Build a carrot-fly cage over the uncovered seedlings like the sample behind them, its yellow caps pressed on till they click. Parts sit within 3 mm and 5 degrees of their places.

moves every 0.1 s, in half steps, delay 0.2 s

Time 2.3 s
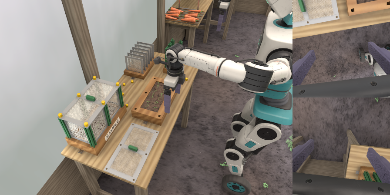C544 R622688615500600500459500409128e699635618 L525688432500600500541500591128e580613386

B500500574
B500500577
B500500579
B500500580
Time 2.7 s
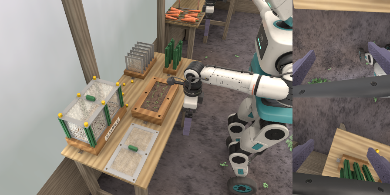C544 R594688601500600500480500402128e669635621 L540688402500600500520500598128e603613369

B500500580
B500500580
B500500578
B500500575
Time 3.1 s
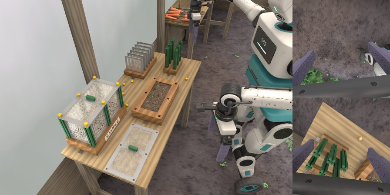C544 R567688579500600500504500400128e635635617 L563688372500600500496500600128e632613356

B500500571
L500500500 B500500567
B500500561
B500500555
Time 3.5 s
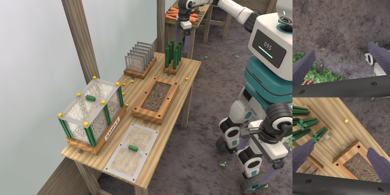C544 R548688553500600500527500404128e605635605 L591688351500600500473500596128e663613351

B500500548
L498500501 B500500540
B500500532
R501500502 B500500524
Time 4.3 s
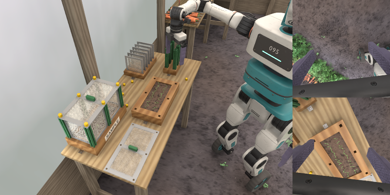C544 R535688524500600500548500412128e577635585 L623688337500600500452500588128e695613353

B529500500
B541500500
B550500500
B557500500
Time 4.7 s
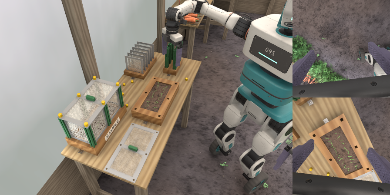C544 R527688520500600500548500412128e571635582 L615688333500600500452500588128e689612350

B561500500
B563500500
B561500500
B557500500
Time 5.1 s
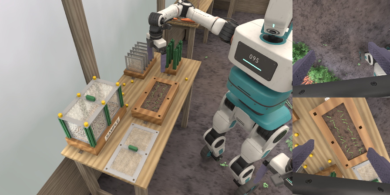C544 R505688508500600500548500412128e550635571 L592688320500600500452500588128e668612338

B550500500
B542500500
B531500500
B519500500
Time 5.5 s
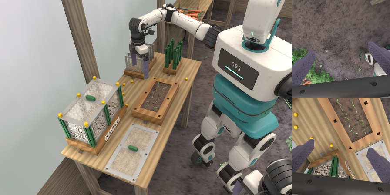C544 R483688496500600500548500412128e527635558 L570688309500600500452500588128e646612326

hold
B501500495
B501500486
B504500475
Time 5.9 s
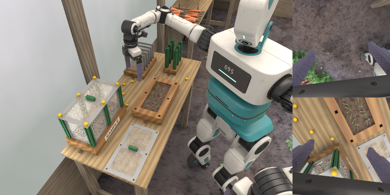C544 R477688493500600500548500412128e519635554 L564688305500600500452500588128e637612322

L496500501 B507500466
R499500503 B508500458
L498500501 B509499450
L498500501 B511499443
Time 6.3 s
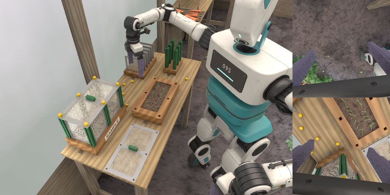C544 R480688504500600500540500408128e525635559 L550688309500600500460500592128e627612320

B512499437
B513500431
L500500500 B513500426
R501500502 B513499423
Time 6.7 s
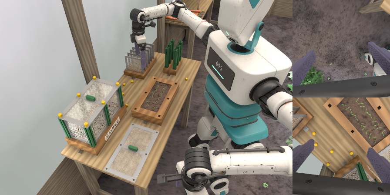C544 R487688525500600500523500403128e541635571 L521688321500600500477500597128e600612318

B514498422
B515499421
B514499420
B514499421
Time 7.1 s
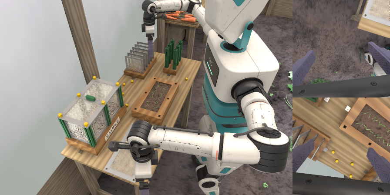C544 R502688551500600500499500400128e565635582 L487688344500600500501500600128e563612322

B513499425
B513499429
B512499433
B511500438
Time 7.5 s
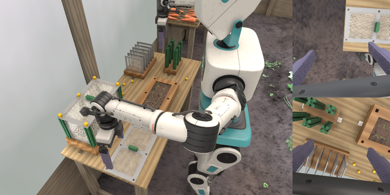C544 R523688572500600500475500403128e592635587 L460688375500600500524500597128e528612335

B510500445
B508499453
R499500498 B507499461
L502500499 B505500470
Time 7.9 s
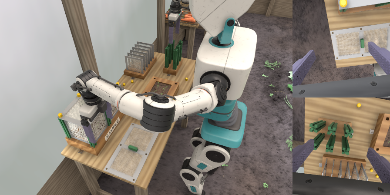C544 R542688584500600500458500409128e614635587 L444688402500600500542500591128e503612352

R499500498 L501500497 B504500479
B502500489
R497500499 L501500497
hold
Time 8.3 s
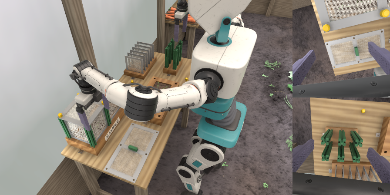C544 R552688588500600500451500413128e625635585 L439688415500600500549500587128e491612361

hold
hold
hold
hold
L499500498
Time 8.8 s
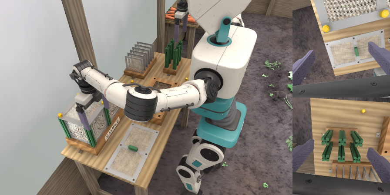C544 R551688588500600500451500413128e625635585 L439688415500600500549500587128e491612362

L496498498501504504500
L492498496500506507500
L489496495500510510500
L484496494499512513500e508494494
L482494495498514516500e512494489
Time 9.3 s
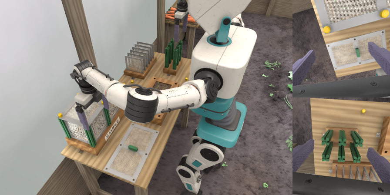C544 R551688588500600500451500413128e625635585 L438688414497600500551501586128e492613361

L479490495498518518500e514498485
L478488496500522522500e518500480
L474486498500524524500e519502478
L474482501499528527500e519504478
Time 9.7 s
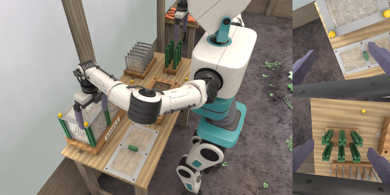C544 R551688588500600500451500413128e625635585 L434686413486599500560509579128e494612358

L473478506497532528500e520506477
L475474512495534532500e522506478
L476470518495536535500e524510474
L480464528496542537500e524514472
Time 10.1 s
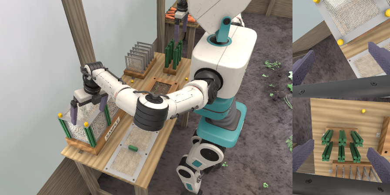C544 R551688588500600500451500413128e625635585 L428682414467594505573523565128e499613353

L485456539495546539500e524516472
L490450550494548545500e524518474
L490440557495548549500e522522475
L484432559497542553500e518518480
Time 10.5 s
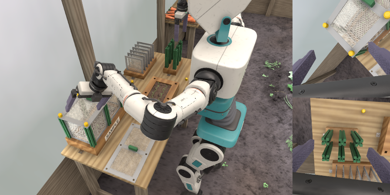C544 R551688588500600500451500413128e625635585 L424674420444582515579547539128e504615347

L476432550499532552500e512508489
L472436541500524546500e507502496
L473440535500520543500e507496496
L477444535501520540500e504492499
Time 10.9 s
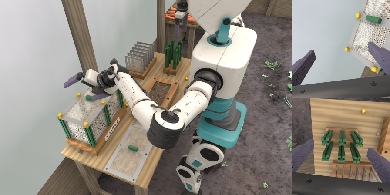C544 R551688588500600500451500413128e625635585 L420660432425556534563576514128e508618343

L489450537499524537500e504490502
L501460540496528534500e505488504
L513470544492532532500e504492502
L524478546488536532500e504498499
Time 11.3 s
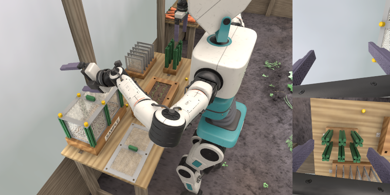C544 R551688588500600500451500413128e625635585 L416648440418532547539592505128e509616343

L532482541479542536500e510506491
L536480529466548550500e515524480
L534478515461550560500e514544474
L534486508459546564500e509558474
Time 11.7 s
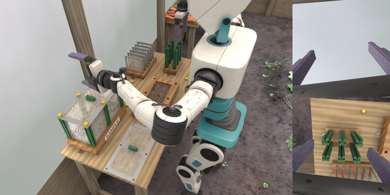C544 R551688588500600500451500413128e625635585 L421643449427518566513598487128e510615343

L537498509459544564500e504558481
L542510513460546566500e497556488
L546522515460546566500e492558491
L547536516460546566500
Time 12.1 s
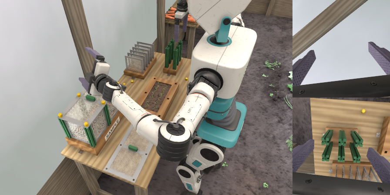C544 R551688588500600500451500413128e625635585 L429640452448512584460584463128e513626338

L547546516460548566500
L546556515460550566500e474542508
L546562510462550565500e470540513
L542566505462550562500e469534518
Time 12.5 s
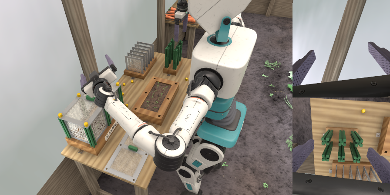C544 R551688588500600500451500413128e625635585 L439647455473519594414539467128e509637337

L537570501461552560500e466530521
Re499496498 L531570496462554557500e464520525
Re499500498 L524570489461554553500e465510526
L518566480461552550500e463504527
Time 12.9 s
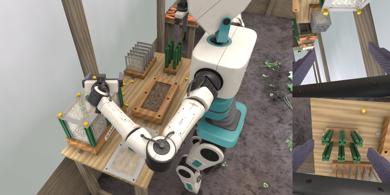C544 R551688588500600500451500413128e625635585 L448662457495540592401487501128e503645341

Re499500498 L510560472462552547500e467500527
L503552464461550543500e467496527
L495544460464548539500e469490528
Re502496499 L491536458463548535500e473484528
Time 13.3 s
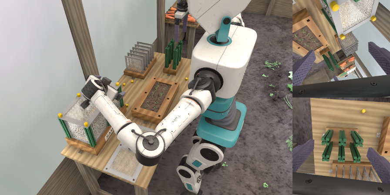C544 R551688588500600500451500413128e625635585 L452677453509565575422458546128e495646347

L486528454464544532500e476482528
L482520449465540526500e477482527
L480512449467536522500e483480521
L478504450467534520500e485480520
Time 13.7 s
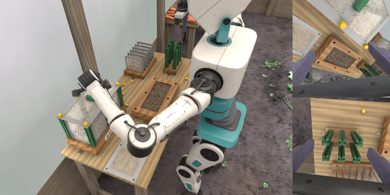C544 R551688588500600500451500413128e625634585 L450685443511586550458458581128e489643353

L479498451471530517500e486480519
L481494455471526515500e488480518
L481490457475522512500e490478517
L484488462477518508500
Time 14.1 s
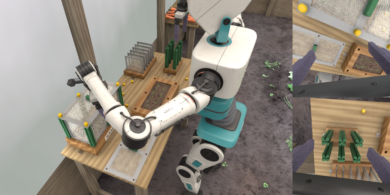C544 R551688588500600500451500413128e625634585 L445686432507596525487476596128e486639357

L488488467480514506500
L489490473485512506500
L491490480489510505500
L493492486491506504500e499490503
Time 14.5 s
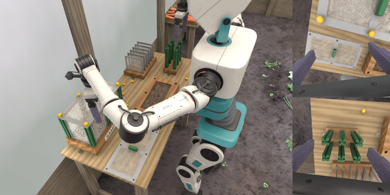C544 R551688588500600500451500413128e625634585 L442684423502600507502493600128e484635360

L496496491494504502500e501486502
Le499492503
L500500500
hold
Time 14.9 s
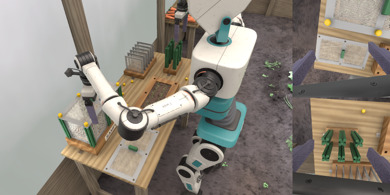C544 R551688588500600500451500413128e625634585 L440682420500600500508500600128e484633361

hold
R492504498500516500460
R482508495500534500460
R473512492500550500460
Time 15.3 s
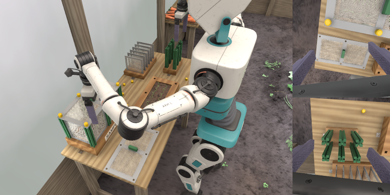C544 R551688588500600500449500414128e625634585 L440682420500600500508500600128e484633361

R469514490500560500500
R466516489500564500460
R467516491500566500460
R466516492500566500460
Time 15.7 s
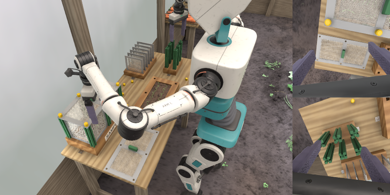C544 R545691586500600500420500440088e621633586 L440682420500600500508500600128e484633361

R466516489500566500465
R466516489501568502500
R467518491501568502500
R467530491500566500500
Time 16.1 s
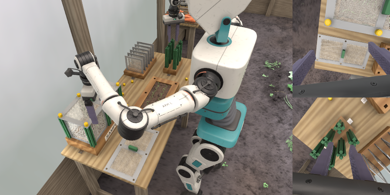C544 R538695584501600500401501487038e613632586 L440682420500600500508500600128e484633361

R467544491500562500500
R476566492501544502500
R488584496499526503500e489516502
R497576499
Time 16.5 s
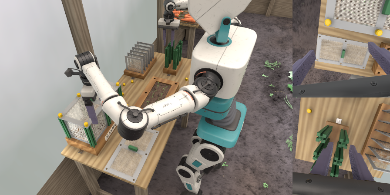C544 R530703582501600500406501534038e606632587 L440682420500600500508500600128e484633361

R498552501
R500526500500500500500
hold
R500500500
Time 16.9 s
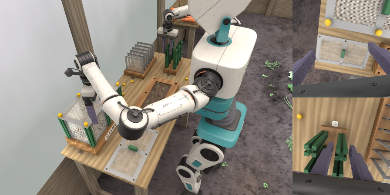C544 R530717582500600500409500541038e603636587 L440682420500600500508500600128e484633361

hold
R500500500500500500462
hold
hold
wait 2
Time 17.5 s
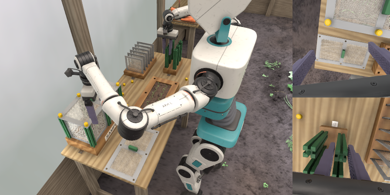C544 R530717582500600500409500541023e603636587 L440682420500600500508500600128e484633361

hold
R500496500
R500478500
R500456500
R499440498
R497430495
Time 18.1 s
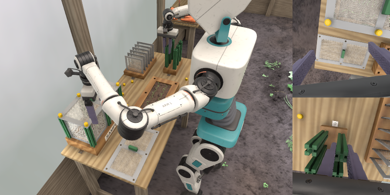C544 R530714582500600500409500541024e603635587 L440682420500600500508500600128e484633361

R487418477
R476416454
R462442422e451460488
R449476399
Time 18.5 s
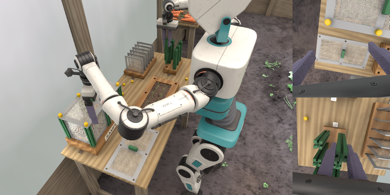C544 R528698578500600500409500541024e603631587 L440682420500600500508500600128e484633361

R442494389
R443500387
R443500387
R441500388e412480458
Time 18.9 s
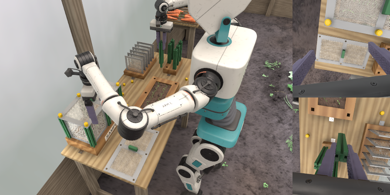C544 R517692556501600500409501541024e589624583 L440682420500600500508500600128e484633361

R442500389e413480450
R442500389
R443500387
R443498387
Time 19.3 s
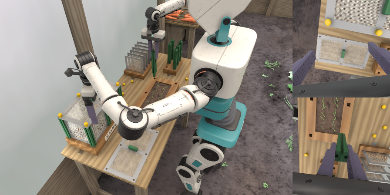C544 R504692532501600500409501541024e569620574 L440682420500600500508500600128e484633361

R442498389
R442500389
R444500388e435498404
R444500388
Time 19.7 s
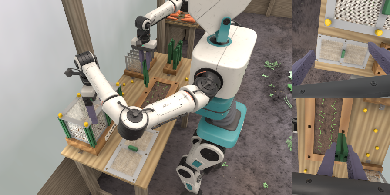C544 R491692507501600500409501541024e550619558 L440682420500600500508500600128e484633361

R443502394
R449510404
R467524438
R484534472
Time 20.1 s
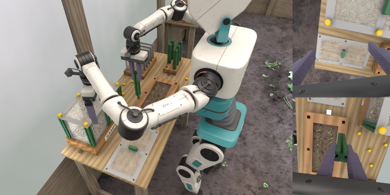C544 R479693483501600500409501541024e536621535 L440682420500600500508500600128e484633361

R494524494
hold
R499500503
hold
